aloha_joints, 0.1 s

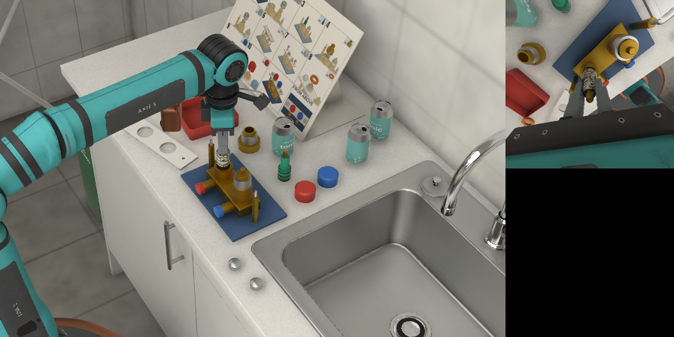R joints -29 -10 102 0 89 -144, 488 237 132, 0 0 -100, -13 -99 0, 19. Camera 318 -1035 1335, 13 70 -71, 99 -17 2
[-0.509, -0.183, 1.774, -0.006, 1.546, -2.506, 0.17]

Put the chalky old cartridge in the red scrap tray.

[-0.528, -0.157, 1.740, 0.000, 1.550, -2.448, 0.08]
